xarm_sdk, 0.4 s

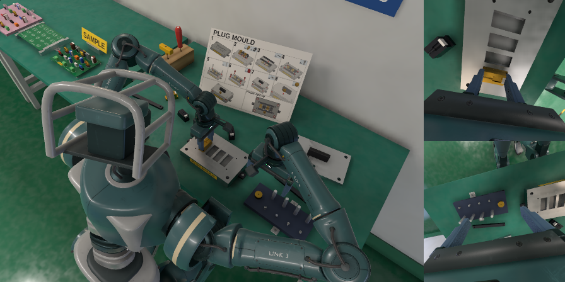R 310 -250 184, 0 0 -100, 0 100 0, 110. L 377 41 56, 1 -2 -100, -100 -1 -1, 44. Base. Camera -147 -395 944, 48 38 -79, 63 -77 2
right.set_servo_cartesian([310.5, -250.2, 184.2, -179.9, -0.2, 180.0])
right.set_gripper_position(850)
left.set_servo_cartesian([377.2, 41.4, 56.3, -179.7, -1.1, -89.4])
left.set_gripper_position(338)
base.move(0.0, 0.0, 0.0)

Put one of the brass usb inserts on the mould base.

right.set_servo_cartesian([310.3, -250.2, 184.2, -179.9, -0.2, 180.0])
left.set_servo_cartesian([377.2, 41.6, 49.9, -179.6, -1.1, -89.3])
left.set_gripper_position(261)
